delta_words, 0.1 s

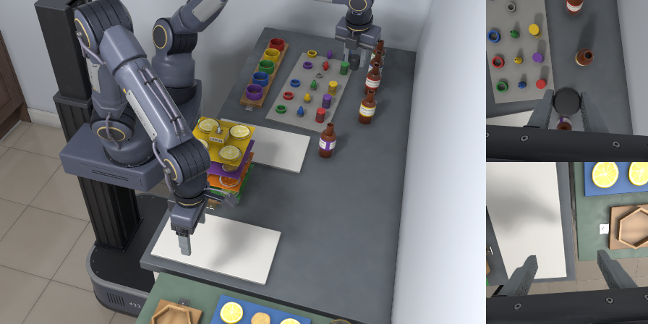R -94 878 674, 0 100 0, -28 0 -96, 80. L 329 774 1211, 13 97 21, 85 0 -53, 35. Camera 1876, 1 70 72, 100 -2 0

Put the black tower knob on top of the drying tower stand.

R down 16 near 22 cw 1 L left 43 up 13 near 31 ccw 3 close 3
